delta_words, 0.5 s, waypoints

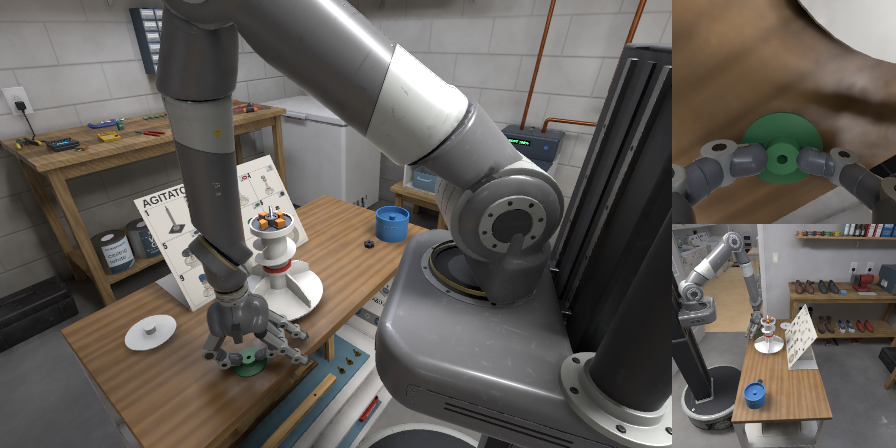R -187 597 485, 4 100 1, 97 -4 22, 22, tips 0 -26 157, 30 116 164, 0 20 159, -30 111 168. Base. Camera 605, -1 49 87, 100 1 0

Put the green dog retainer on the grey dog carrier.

R right 3 up 90 away 15 ccw 1 close 15t500507498i500486509m500490495r500495503 B500500500
